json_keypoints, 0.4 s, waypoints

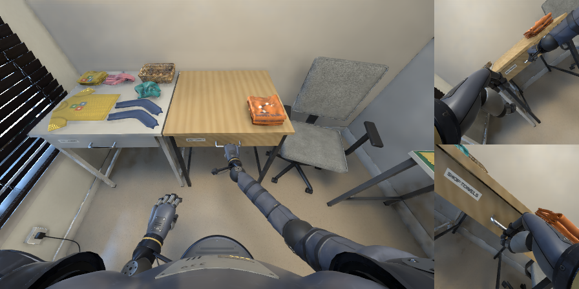R 630 -54 702, 59 7 -80, 80 10 59, 0, tips 15 41 124, 21 52 125, 4 46 123, -12 50 121, -28 53 109. L 282 151 814, 50 -8 -86, -85 14 -50, 42, tips 15 -18 125, 21 -75 125, 4 -75 126, -13 -76 121, -28 -78 109. Base. Head 0 52. Camera 125 0 1408, 62 0 -79, 0 -100 0
{"right": {"points": [559.0, -61.9, 798.3, 621.8, -54.7, 695.8, 637.8, -52.8, 707.7], "thumb": [15.4, 41.0, 124.4], "index": [21.1, 51.8, 125.3], "middle": [4.2, 45.8, 123.3], "ring": [-12.2, 49.5, 121.2], "little": [-28.1, 53.2, 109.3]}, "left": {"points": [222.2, 160.0, 917.8, 255.3, 154.9, 798.5, 308.4, 146.4, 829.8], "thumb": [15.2, -18.0, 124.5], "index": [21.2, -75.3, 125.2], "middle": [3.8, -75.3, 125.8], "ring": [-12.7, -75.8, 121.5], "little": [-27.8, -77.6, 108.9]}, "base": [0.0, 0.0, 0.000], "head": [0.001, 0.909]}

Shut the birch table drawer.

{"right": {"points": [556.3, -62.1, 797.4, 618.7, -54.8, 694.6, 634.7, -52.7, 706.5], "thumb": [15.4, 39.0, 124.4], "index": [21.1, 55.8, 126.3], "middle": [4.1, 55.9, 126.4], "ring": [-13.2, 56.6, 123.2], "little": [-29.1, 58.2, 110.3]}, "left": {"points": [222.4, 160.0, 917.8, 250.6, 155.7, 795.5, 313.6, 145.5, 832.7], "thumb": [15.2, -9.0, 124.5], "index": [21.2, -84.3, 125.2], "middle": [3.8, -84.3, 125.8], "ring": [-12.7, -84.8, 121.5], "little": [-27.8, -86.6, 108.9]}, "base": [-0.2, 0.0, 0.000], "head": [-0.001, 0.908]}
